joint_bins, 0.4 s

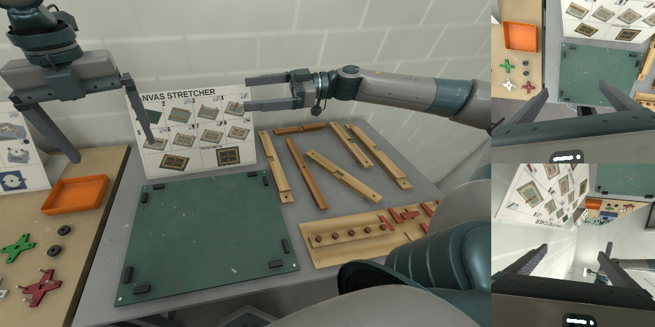R joints 99 80 -102 115 -8 28 -86, 590 -261 311, 45 89 -12, -89 45 -1, 128. L joints 112 27 -86 107 -67 98 -98, 517 79 302, 0 0 -100, 0 -100 0, 128. Torso joints 698. Base. Head -25 46. Camera 128 -36 566, 63 -29 -72, -42 -91 0

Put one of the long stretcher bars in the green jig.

109 149 122 111 197 53 149 255 128 128 128 128 128 128 128 255 128 128 128 128 128 128
